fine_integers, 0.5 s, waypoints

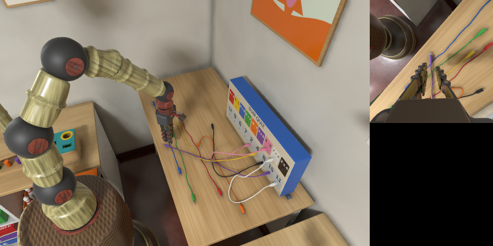R 504 152 87, -1 1 -100, 81 58 0, 24. Camera 242 -584 989, 29 62 -72, 88 -48 -6
50375,15244,8733,-14305,-27818,-98,2374

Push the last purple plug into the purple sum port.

48882,17237,6765,-14187,-27847,-187,2376
